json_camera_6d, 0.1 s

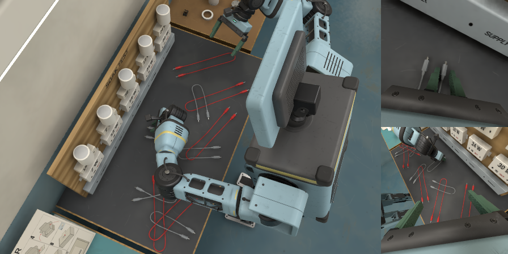R 131 -333 1370, -46 68 56, -69 -68 26, 110. L -163 2 1531, -50 23 83, 16 -92 35, 24. Base. Camera 1446, 1 -36 -93
{"right": {"position": [0.131, -0.333, 1.370], "rotation": [-0.557, 0.270, -0.785, -0.689, -0.679, 0.255], "gripper": 0.110}, "left": {"position": [-0.163, 0.002, 1.531], "rotation": [-0.850, -0.313, -0.425, 0.164, -0.922, 0.350], "gripper": 0.024}, "base": [0.000, 0.000, 0.000]}

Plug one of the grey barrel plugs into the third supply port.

{"right": {"position": [0.131, -0.333, 1.371], "rotation": [-0.557, 0.270, -0.785, -0.689, -0.678, 0.255], "gripper": 0.110}, "left": {"position": [-0.164, 0.003, 1.536], "rotation": [-0.849, -0.313, -0.425, 0.165, -0.922, 0.349], "gripper": 0.024}, "base": [0.000, 0.000, 0.000]}
